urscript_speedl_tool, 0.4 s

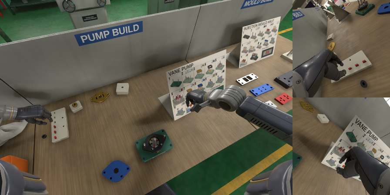R 221 554 354, 0 100 0, -39 0 92, 5, tips 15 32 124, 16 62 126, 6 43 74, -10 41 66, -21 39 60. L -524 631 311, 9 99 5, -87 10 -49, 5, tips 15 -32 124, 15 -62 126, 6 -43 74, -10 -40 66, -21 -39 59. Base. Head 0 53. Camera 705, 0 80 60, 100 0 0

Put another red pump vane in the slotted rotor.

speedl(in_tool([0.000, 0.000, 0.000, 0.00, 0.00, 0.00]), a=5) # right
rq_move(241) # right
set_thumb([0.000, 0.000, 0.000]) # right
set_index([0.000, 0.000, 0.000]) # right
set_middle([0.000, 0.000, 0.000]) # right
set_ring([0.000, 0.000, 0.000]) # right
set_little([0.000, 0.000, 0.000]) # right
speedl(in_tool([-0.002, 0.002, 0.006, -0.01, 0.01, -0.01]), a=5) # left
rq_move(240) # left
set_thumb([0.000, 0.000, 0.000]) # left
set_index([0.000, 0.000, 0.000]) # left
set_middle([0.000, 0.000, 0.000]) # left
set_ring([0.000, 0.000, 0.000]) # left
set_little([0.000, 0.000, 0.000]) # left
set_base([0.000, 0.000, 0.000])
set_head([0.00, 0.00])
